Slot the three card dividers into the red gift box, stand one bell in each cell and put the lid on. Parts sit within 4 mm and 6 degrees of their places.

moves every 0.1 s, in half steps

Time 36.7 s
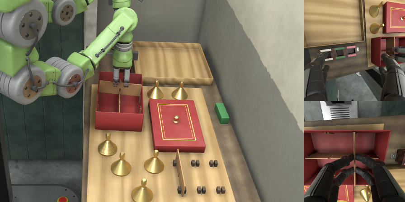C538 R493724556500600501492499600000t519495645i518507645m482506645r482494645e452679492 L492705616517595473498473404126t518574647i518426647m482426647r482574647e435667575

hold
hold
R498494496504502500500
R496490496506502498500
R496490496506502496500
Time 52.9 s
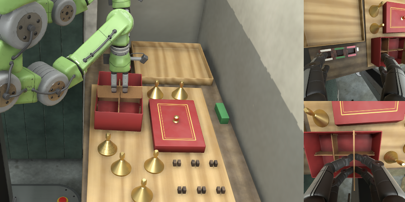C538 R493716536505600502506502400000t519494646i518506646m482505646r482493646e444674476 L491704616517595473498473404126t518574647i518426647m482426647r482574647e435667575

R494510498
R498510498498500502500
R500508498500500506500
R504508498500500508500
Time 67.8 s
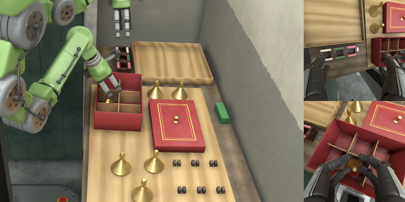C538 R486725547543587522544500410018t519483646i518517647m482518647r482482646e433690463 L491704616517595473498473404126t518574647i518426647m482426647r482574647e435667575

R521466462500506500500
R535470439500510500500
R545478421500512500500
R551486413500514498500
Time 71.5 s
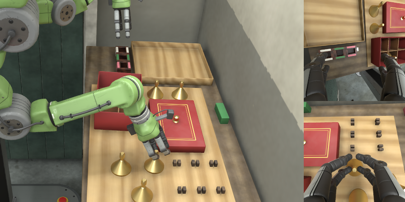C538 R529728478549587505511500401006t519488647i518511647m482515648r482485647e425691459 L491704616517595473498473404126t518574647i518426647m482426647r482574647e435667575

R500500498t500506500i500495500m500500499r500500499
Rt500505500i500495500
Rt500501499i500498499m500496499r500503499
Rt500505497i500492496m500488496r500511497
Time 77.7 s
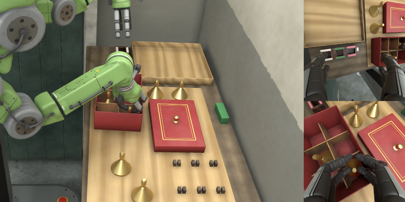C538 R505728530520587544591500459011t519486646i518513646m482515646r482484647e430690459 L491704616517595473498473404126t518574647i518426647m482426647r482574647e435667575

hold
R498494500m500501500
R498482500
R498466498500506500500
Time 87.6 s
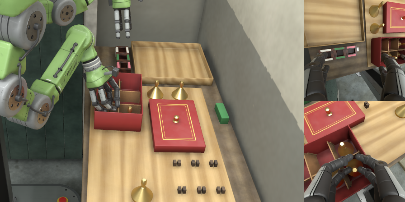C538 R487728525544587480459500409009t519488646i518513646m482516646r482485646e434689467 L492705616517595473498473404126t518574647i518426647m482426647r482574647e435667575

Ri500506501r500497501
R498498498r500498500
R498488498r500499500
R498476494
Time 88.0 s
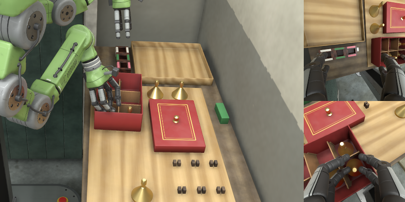C538 R487727525544587480459500409020t519482646i518518647m482518646r482482647e434689467 L492705616517595473498473404126t518574647i518426647m482426647r482574647e435667575

R504464484500504500500t500501500i500499500
R511462468500506500500
R523466442500510498500
R531472417498514498500
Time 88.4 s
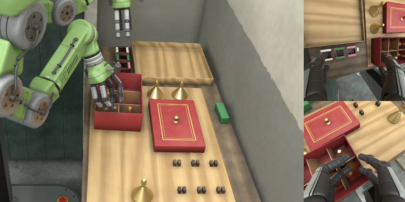C538 R490720519544587478455500411019t519483646i518517647m482518646r482482646e433686464 L492705616517595473498473404126t518574647i518426647m482426647r482574647e435667575

R538478401498516498500
R540484397498516498500
R540492395498518498500
R540496395498518498500
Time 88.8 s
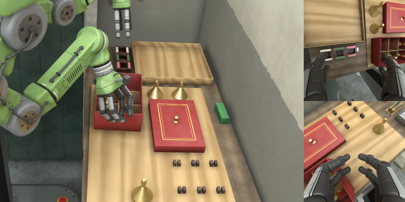C538 R498716497541587473445500416018t519483646i518517647m482518646r482482646e428685456 L492705616517595473498473404126t518574647i518426647m482426647r482574647e435667575

R540496395498516496500
R540498395496516496500
R542500395496518498500
R542502395498518498500
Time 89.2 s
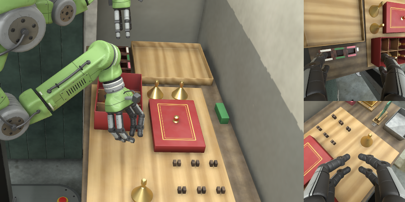C538 R507716475539586467435500424018t519483646i518517647m482518646r482482646e423687454 L492705616517595473498473404126t518574647i518426647m482426647r482574647e435667575

R542504397498516498500
R540506399498516498500
R538506405496516498500
R533506417496514496500
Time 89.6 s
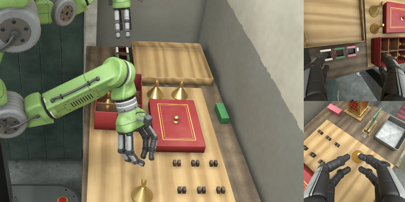C538 R515717454535586462427500432018t519483646i518517647m482518646r482482646e423688458 L492705616517595473498473404126t518574647i518426647m482426647r482574647e435667575

R525504438498510498500
R515502460
R506502482498502498500
R500502494
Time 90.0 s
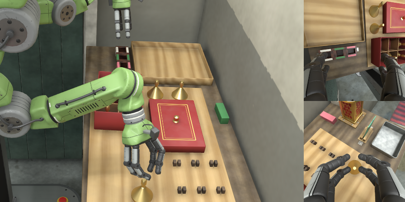C538 R519718445534585460424500435018t519483646i518517647m482518646r482482646e426689460 L492705616517595473498473404126t518574647i518426647m482426647r482574647e435667575

hold
hold
R498522500t500497500i500503500m500502500r500497500
R498544502
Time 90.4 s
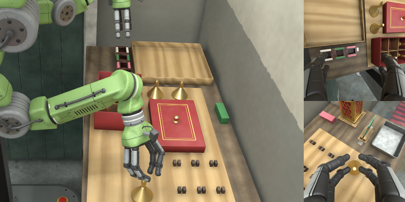C538 R519721445534585459424499436021t519481646i518518647m482519646r482481646e425690460 L492705616517595473498473404126t518574647i518426647m482426647r482574647e435667575

R498550502m500502500
R498542500
R498524500
hold
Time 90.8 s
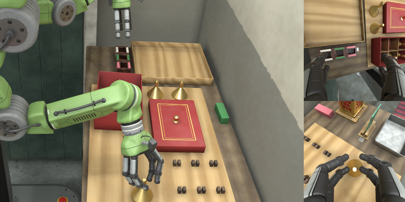C538 R519728445534585459424500436024t519480646i518520647m482520646r482479647e423692459 L492705616517595473498473404126t518574647i518426647m482426647r482574647e435667575

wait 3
R498500498t500502500i500497500m500498500r500503500
Rt500505500i500495500m500495500r500505500
hold
Rt500505500i500495500m500495500r500505500
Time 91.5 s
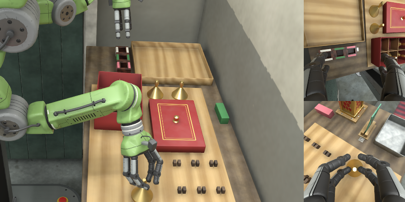C538 R519728445534585459424500435016t519484646i518516647m482516646r482484647e423692459 L492705616517595473498473404126t518574647i518426647m482426647r482574647e435667575

Rt500505500i500495500m500495500r500505500
Rt500505500i500495500m500495500r500505500
Rt500505500i500495500m500500499r500500499
Rt500505500i500495500m500500499r500500499
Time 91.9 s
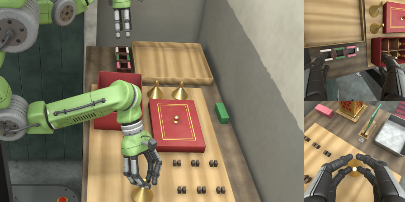C538 R519728445534585459424500435004t519490646i518511647m482515647r482485647e423692459 L492705616517595473498473404126t518574647i518426647m482426647r482574647e435667575

Rt500505500i500495500
Rt500505500i500495500
Rt500501499i500497498m500497499r500503499
Rt500505497i500491495m500490496r500510496
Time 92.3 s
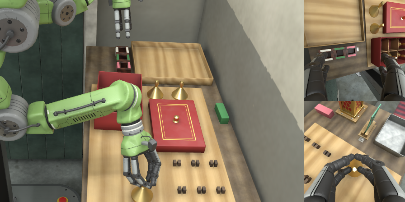C538 R519728445534585459424500435000t519493646i518507647m482515646r482485646e423692459 L492705616517595473498473404126t518574647i518426647m482426647r482574647e435667575

Ri500490495m500489496r500511496
Rt500501499i500497499m500496499r500504499
hold
R498496500
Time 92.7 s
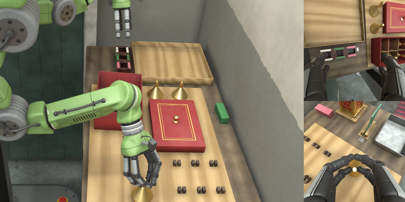C538 R519728445534585459424500436000t519493646i518506646m482514646r482486646e423692459 L492705616517595473498473404126t518574647i518426647m482426647r482574647e435667575

R498492500
R498486500500498500500
R498478504500496500500
R492464520500488500500
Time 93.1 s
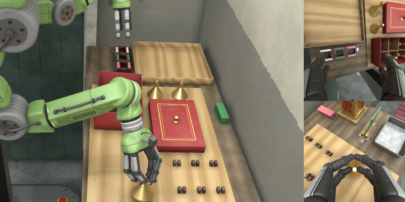C538 R519725446535585460425500434000t519493646i518506646m482514646r482486646e423691459 L492705616517595473498473404126t518574647i518426647m482426647r482574647e435667575

R483450544500480500500
R477446568500472500500
R473450586500468500500
R470458594500464500500
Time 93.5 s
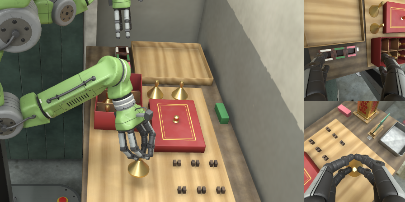C538 R514714462543584468440499420000t519493646i518506646m482514646r482486646e420688456 L492705616517595473498473404126t518574647i518426647m482426647r482574647e435667575

R470464598502464500500
R470468600502464500500
R468474601502466502500
R468476603502466502500
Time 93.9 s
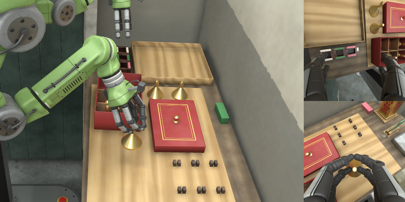C538 R508708483549585480463500407000t519493646i518506646m482514646r482486646e421686452 L492705616517595473498473404126t518574647i518426647m482426647r482574647e435667575

R468480603502464502500
R468484603500464500500
R468486603500464500500
R468488605502464502500
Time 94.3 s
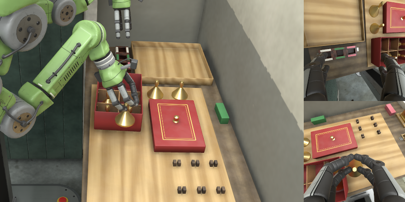C538 R502705506553584492487499401000t519493646i518506646m482514646r482486646e427685454 L492705616517595473498473404126t518574647i518426647m482426647r482574647e435667575

R468490605502464502500
R468492605502464500500
R468494605502464500500
R470496606502464502500
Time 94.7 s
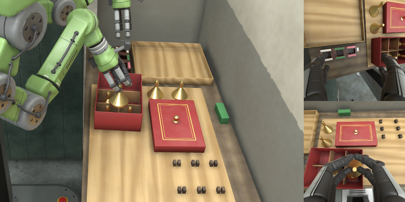C538 R496703528553585506513499401000t519493646i518506646m482514646r482486646e432684461 L492705616517595473498473404126t518574647i518426647m482426647r482574647e435667575

R470498606502464502500
R468500605502464500500
R468502605502464500500
R470504602502464502500
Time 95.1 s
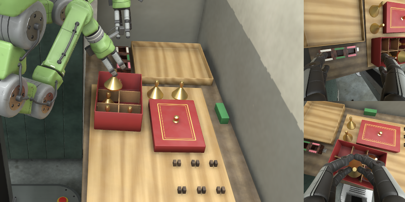C538 R489704551549585519537499407000t519493646i518506646m482514646r482486646e436684472 L492705616517595473498473404126t518574647i518426647m482426647r482574647e435667575

R472506596502466502500
R477504580504472500500
R481504560502480500500
R489508532502488500500
